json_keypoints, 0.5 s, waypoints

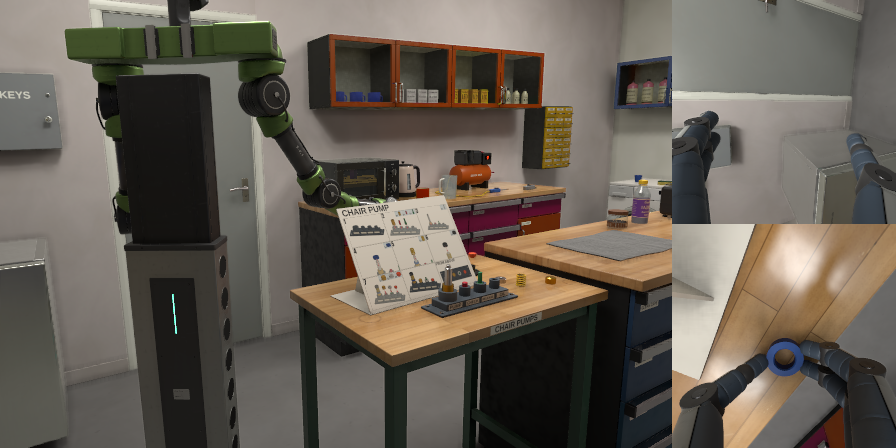R 441 -674 16, 0 0 -100, 32 95 0, 31, tips 0 -25 145, 12 24 146, -12 23 146. L 527 411 368, 87 36 -34, -31 -14 -94, 126, tips 0 75 145, 12 -74 147, -12 -74 147. Base. Camera -1398 -531 537, 98 7 -19, 6 -100 -2
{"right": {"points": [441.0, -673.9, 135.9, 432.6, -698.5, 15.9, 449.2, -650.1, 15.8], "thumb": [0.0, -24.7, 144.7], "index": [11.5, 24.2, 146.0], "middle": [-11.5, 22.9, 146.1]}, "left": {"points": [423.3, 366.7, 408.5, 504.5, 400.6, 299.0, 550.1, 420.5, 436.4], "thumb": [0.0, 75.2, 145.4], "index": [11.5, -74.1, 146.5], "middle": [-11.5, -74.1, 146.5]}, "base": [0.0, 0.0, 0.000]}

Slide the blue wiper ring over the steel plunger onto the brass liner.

{"right": {"points": [441.0, -670.2, 147.6, 434.7, -687.5, 27.6, 446.4, -653.2, 27.6], "thumb": [0.0, -20.3, 143.6], "index": [11.5, 21.1, 145.3], "middle": [-11.5, 19.6, 145.4]}, "left": {"points": [423.3, 366.4, 408.7, 504.5, 400.1, 299.2, 550.1, 420.1, 436.5]}}
